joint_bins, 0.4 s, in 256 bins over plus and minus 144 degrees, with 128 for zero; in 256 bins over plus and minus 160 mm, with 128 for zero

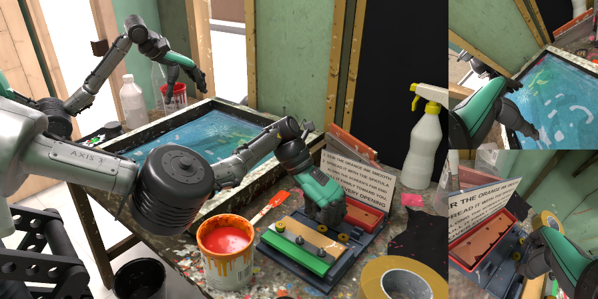R joints 61 31 -64 60 25 -87 101, 613 -332 53, -1 1 -100, 30 -95 -1, 21, tips 15 22 124, 16 72 125, 7 44 74, -10 40 66, -21 39 59. L joints 38 7 -18 107 5 -99 20, 555 125 234, 0 0 -100, -100 0 0, 96, tips 15 12 123, 21 -106 124, 4 -106 125, -13 -107 122, -28 -104 102. Torso joints 259. Base. Camera 118 -705 597, 48 72 -51, 81 -58 -7

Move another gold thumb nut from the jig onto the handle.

127 127 128 125 127 130 128 31 128 131 128 128 124 128 128 128 128 128 128 128 128 129 128 128 128 128 128 128 128 128 255 128 128 128 128 128 128 128 128 128 128 128 128 128 128 128 128 128 128 128
